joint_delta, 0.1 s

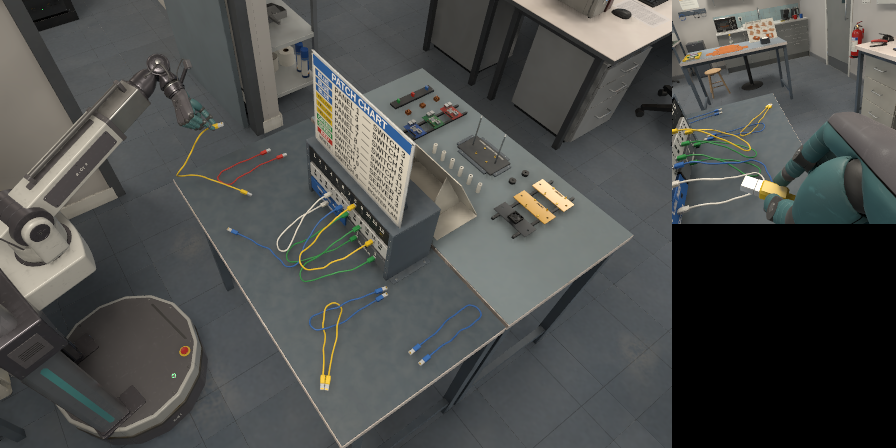R joints -6 106 107 -58 -107 142, 632 -129 353, 48 -53 -70, -74 -67 0, 0, tips 17 41 121, 17 64 123, 7 33 70, -8 28 64, -17 31 56. Torso joints 704. Base. Camera 26 -1199 1400, 44 40 -80, 67 -74 0

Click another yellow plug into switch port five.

R504545504470527452500t503528485i503470489m500500500r500500500l500500501 B500500500
